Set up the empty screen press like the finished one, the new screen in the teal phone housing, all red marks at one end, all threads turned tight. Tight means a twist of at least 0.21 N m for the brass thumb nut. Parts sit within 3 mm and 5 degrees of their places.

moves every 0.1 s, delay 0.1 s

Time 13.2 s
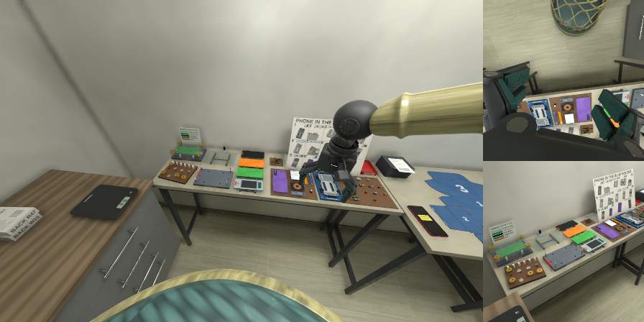C540 R566596334501600500415501553112e639491253 E533540

hold
B500500503
B501500509
B501500519
B502500529
R498500501 B502500537
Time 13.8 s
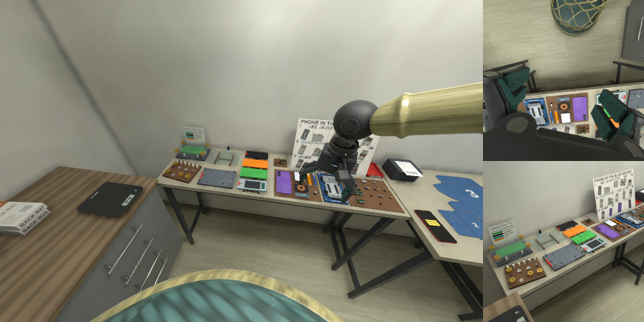C540 R566596334501600500415500553112e639491252 E533540

B503500545
B504500554
R499500501 B504500561
B504500567
B505500572
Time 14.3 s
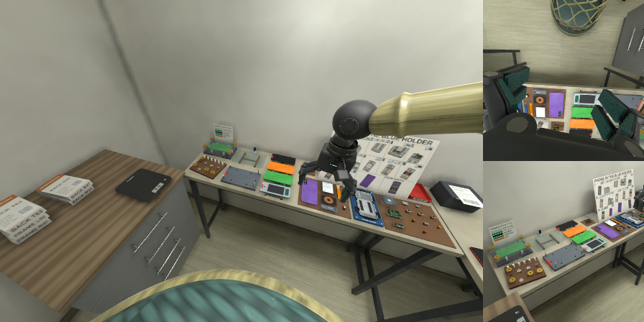C540 R565596334501600500415501553112e639491250 E533540

B505500576
B505500579
B505500582
B506500583
B506500583
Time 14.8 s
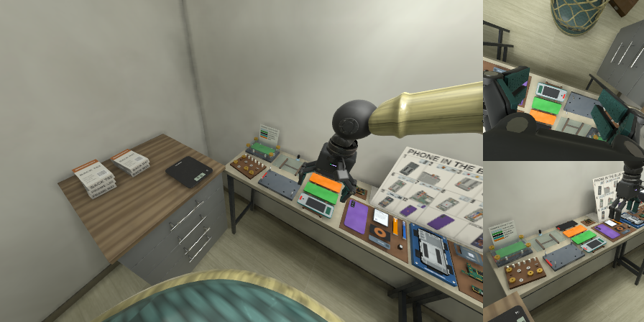C540 R565596334501600500415501553112e640491249 E533540

R499500501 B505500580
R499500500 B505500578
B505500575
B505500570
B505500564
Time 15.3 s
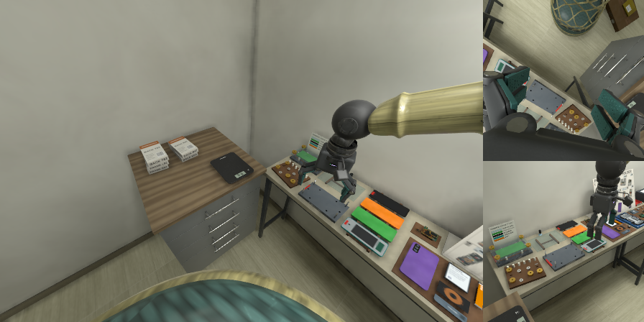C540 R565596335501600500415501553112e639491250 E533540

B504500558
B503500550
R500499499 B503500542
B503500533
R501500499 B502500524
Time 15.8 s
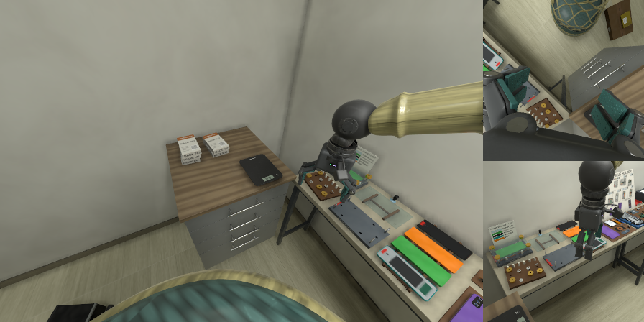C540 R565596334501600500415501553112e639491252 E533540

B501500515
R501500498
hold
hold
hold
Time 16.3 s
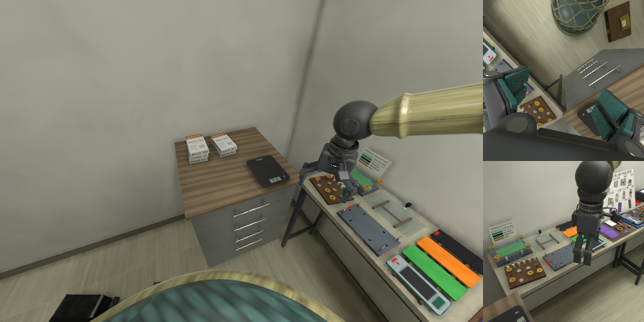C540 R566596334501600500415501553112e639491253 E533540

hold
hold
hold
E497500
E480502
E451506
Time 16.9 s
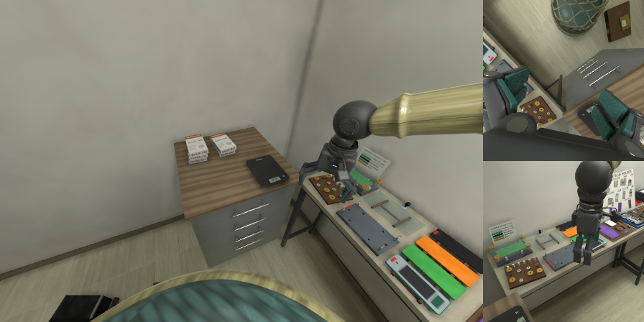C540 R565596335501600500415501552112e639491254 E532540

E416510
E387513
E370514
E368514
E381513
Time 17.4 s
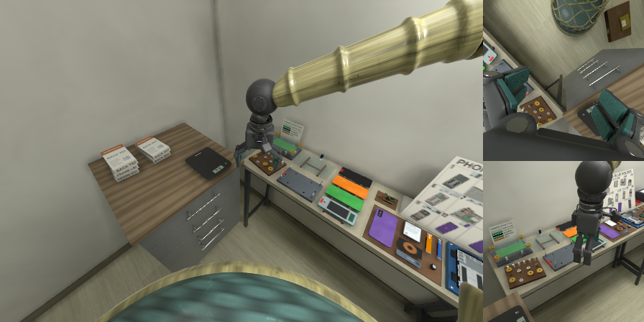C543 R507595352501600500400501504112e611490317 E503544

E410510
E446506
hold
hold
hold
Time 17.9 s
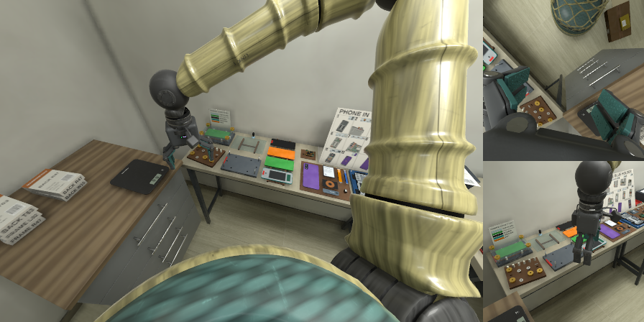C546 R461595345501600500406501466112e570489352 E481546

hold
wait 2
R501505508500505500495
R503510519500511500483
R506518534500519500500
R508524545500525500488
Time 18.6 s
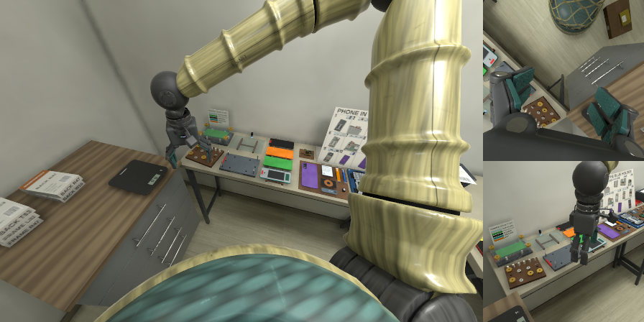C546 R461597348501600500404501473095e570490353 E481546

R509528552500529500500e497509508
R509529554500531500485e494509508
R509530554501531500500e492510509
R508530555501531500485e490512510
R509529555501531500500e489513511
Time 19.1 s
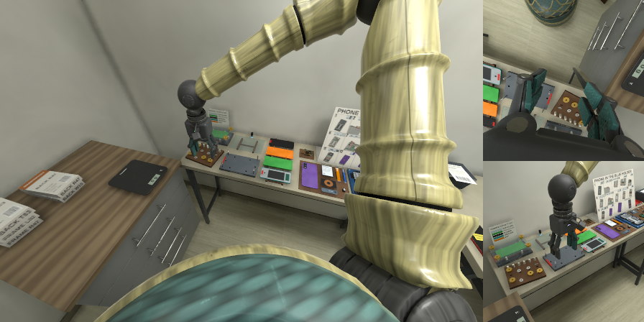C546 R465611375500600499403501525070e568496358 E481546

R509529555501531500485e488515512
R509529554501531500500e487516513
R509530555501531500485e485518513
R509530555501531500500e484520514
R509530554501531500489e484522514
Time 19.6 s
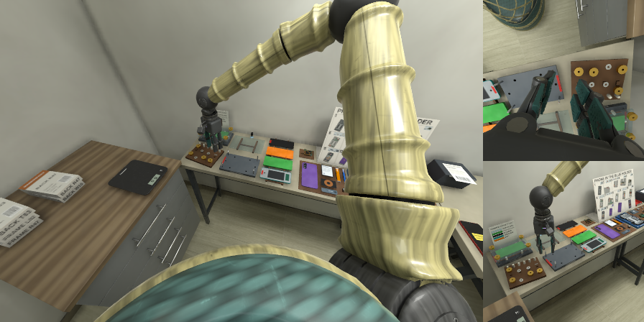C546 R469627405500600499433501574032e561505365 E481546

R508531550501529500500e483524514
R507533542501524500500e483525514
R504530526501515500500
R501525510
R499514501
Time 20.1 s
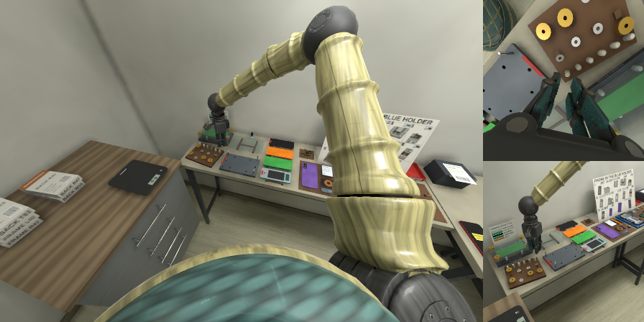C546 R473644428500600499473501596021e553518372 E481546

hold
R500499499501500500500
hold
R500501500
R499508499
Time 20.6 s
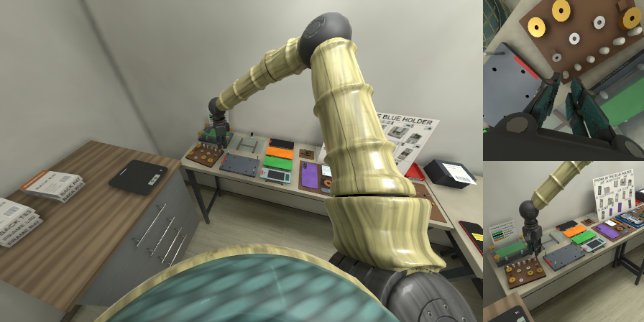C546 R473647429500600500474500596021e552520373 E481546

R498515498
R499516499
R500513500
R500507499
hold
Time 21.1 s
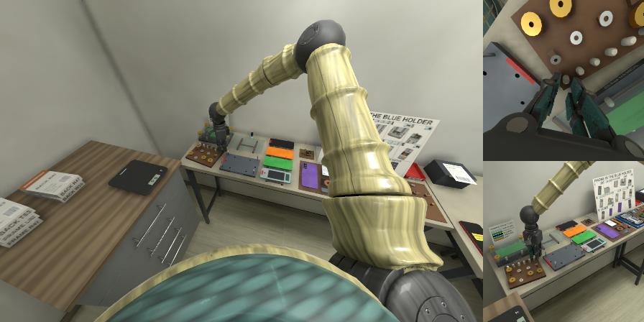C546 R473653428500600500473500596021e551523374 E481546

hold
R500500500500500500479
hold
hold
hold
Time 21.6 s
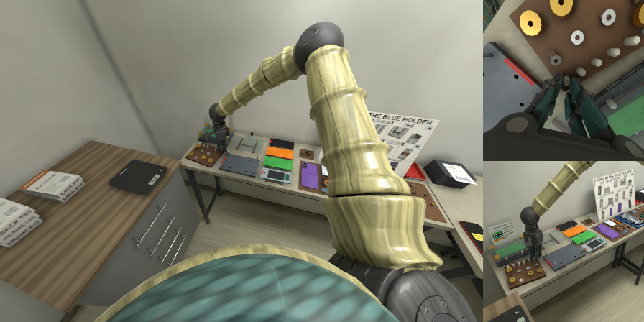C546 R473654428500600500473500596011e551524375 E481546

hold
hold
R500492500
R500482500e503489495
R502467499e507480491
R508459496e514474487
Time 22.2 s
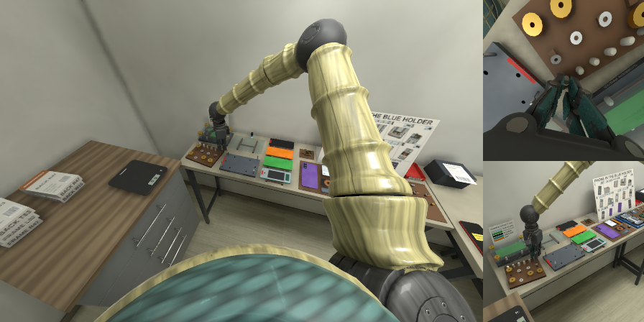C546 R473651428500600500474500596010e551522374 E481546

R526467486
R544485476
R551501473
R545512476
R526520485e515500498
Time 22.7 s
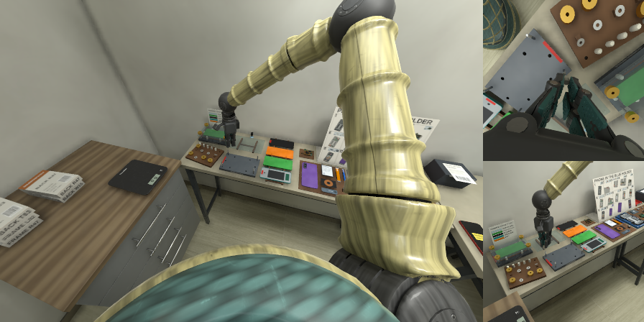C546 R489639420499600501474499596010e567509367 E481546

R509522494e498506504
R500515499
hold
hold
hold
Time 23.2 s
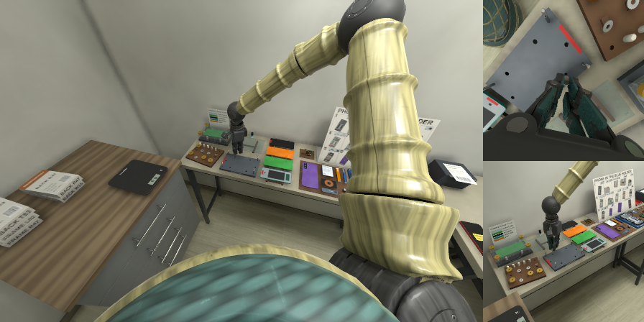C546 R496647416500600500474500596010e571510367 E481546

hold
hold
R499500500
hold
hold
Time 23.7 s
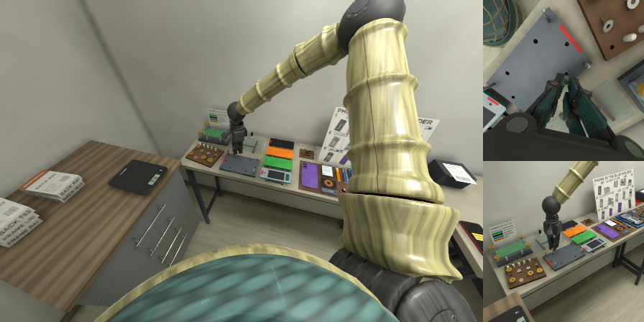C546 R496646416500600500474500596010e571510367 E481546

R499500499
hold
hold
R499506500
R499512501
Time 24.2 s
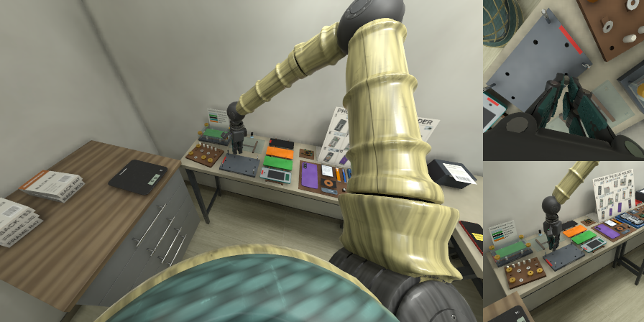C546 R496647416500600500474500596010e571510367 E481546

R499514501
R499511500
R500508499
R500508499
hold
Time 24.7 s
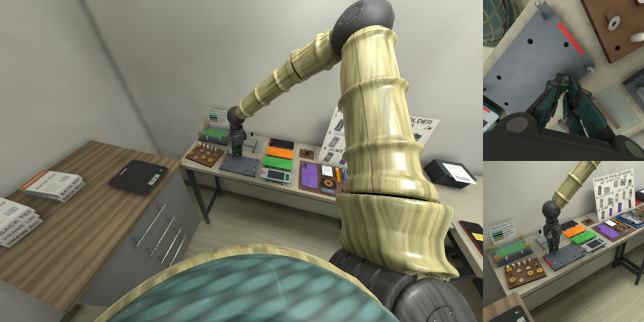C546 R495652417500600500474500596010e569514369 E481546

hold
R500504500
hold
R500505500
R500507500
R500509500
R500504500
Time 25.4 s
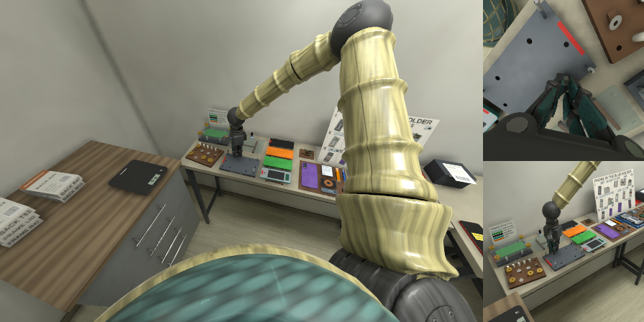C546 R495653417499600500474500596010e569515370 E481546

R500499500500500499510
hold
hold
R500499499
R500497499
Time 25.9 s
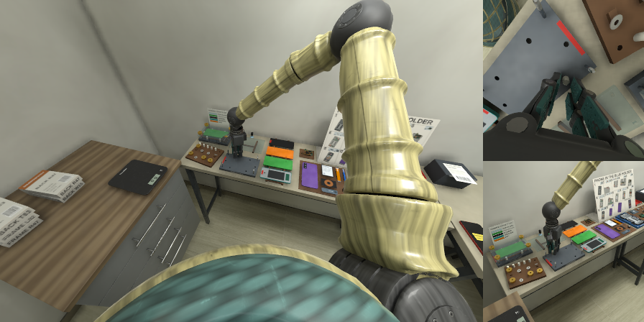C546 R495653417500600500474500596021e569514369 E481546

R500490500
R497481501e502489494
R486474507e494489495
R472473514
R458483521
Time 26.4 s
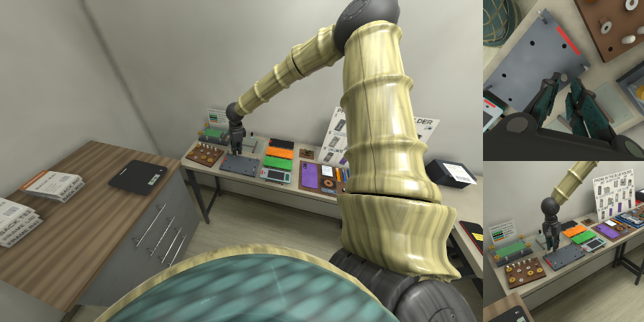C546 R493646418500600500474500596021e568511368 E481546

R450496525
R449505526
R454509523e459522511
R471515514e471518508
R488518506e487513505
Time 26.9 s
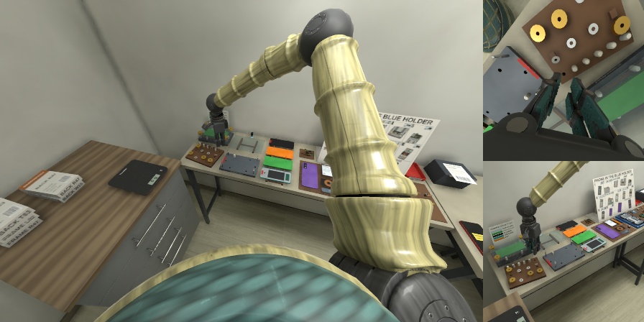C546 R469643430501600499474501596021e550519372 E481546

R499513501
hold
hold
hold
hold
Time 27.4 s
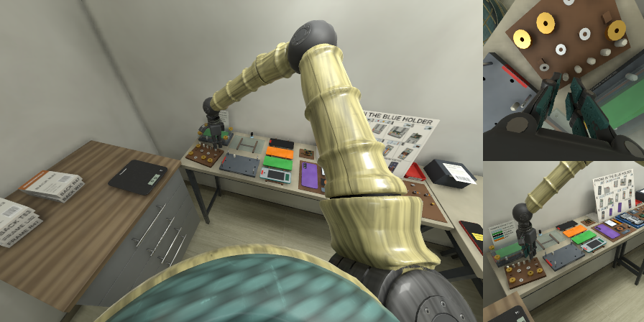C546 R466648431500600500474500596021e546523374 E481546

hold
R501500500
R501500500
hold
hold
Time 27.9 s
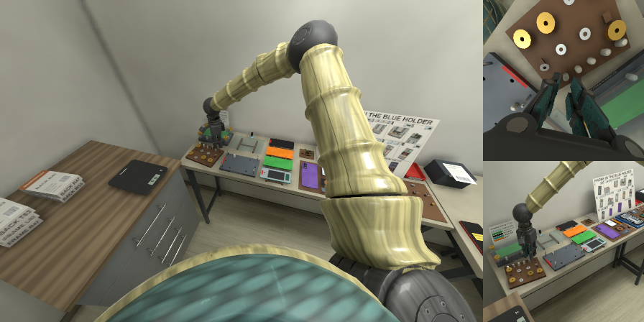C546 R467648431500600500474500596021e546523374 E481546

R500506500
R500511499
R500513499
R500511500
hold
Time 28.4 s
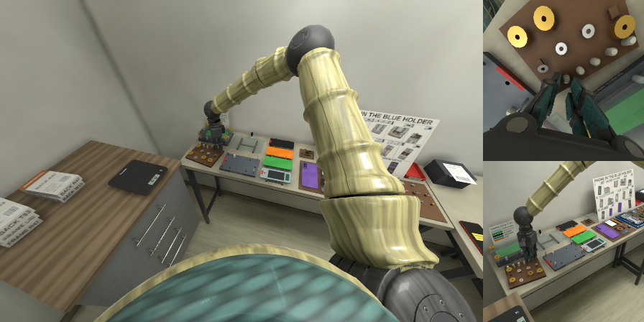C546 R467653431500600500474500596021e546525375 E481546

hold
R499500499500500501480
hold
R500500500
hold
